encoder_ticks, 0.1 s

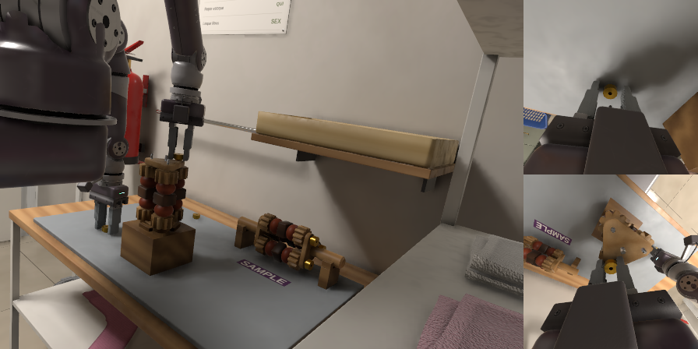R joints -31 27 25 88 0 39 167, 419 28 269, 0 0 -100, -69 72 0, 23. L joints 9 46 53 78 -7 2 9, 370 240 27, 0 0 -100, 19 -98 0, 42. Torso joints 867. Base. Camera -109 -621 405, 78 59 -19, 62 -77 14
1694,2360,2331,3054,2050,2495,3952,23,2151,2577,2647,2941,1970,2075,2146,42,867,0,0,2048

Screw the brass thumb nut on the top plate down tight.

1692,2357,2334,3057,2046,2487,3913,38,2151,2576,2647,2941,1970,2075,2146,42,867,0,0,2048
